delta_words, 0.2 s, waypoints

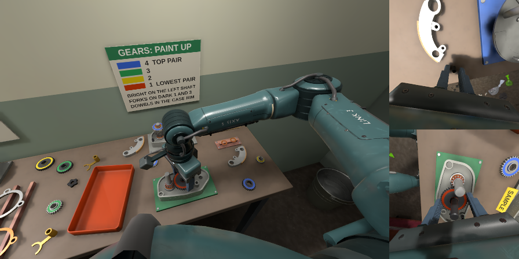R -36 443 252, 0 100 0, -63 0 78, 60. L -766 474 -15, 0 100 1, 98 0 -20, 22. Base. Camera 497, 0 69 72, 100 0 0

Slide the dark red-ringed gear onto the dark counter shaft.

R down 1 open 14 L right 0 close 22
